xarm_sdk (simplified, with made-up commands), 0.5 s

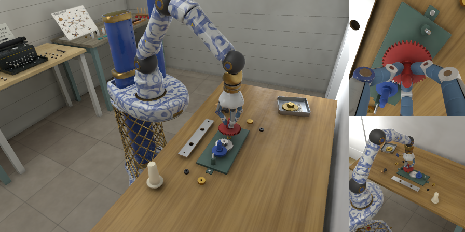R 524 71 928, -1 0 -100, 93 37 -1, 13, tips 0 -14 145, 13 8 145, -12 7 145. Base. Camera 1027 -524 1504, -68 46 -57, 60 79 -8
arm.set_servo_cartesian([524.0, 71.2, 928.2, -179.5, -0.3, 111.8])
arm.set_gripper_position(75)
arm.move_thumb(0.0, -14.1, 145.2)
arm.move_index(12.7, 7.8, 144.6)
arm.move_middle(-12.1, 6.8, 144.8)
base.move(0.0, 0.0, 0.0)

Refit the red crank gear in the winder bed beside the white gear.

arm.set_servo_cartesian([524.1, 71.6, 908.0, -179.0, -0.7, 111.8])
arm.set_gripper_position(0)
arm.move_thumb(0.0, -4.1, 140.3)
arm.move_index(0.3, 0.6, 137.6)
arm.move_middle(0.7, -0.2, 137.0)
base.move(-0.1, 0.1, 0.0)
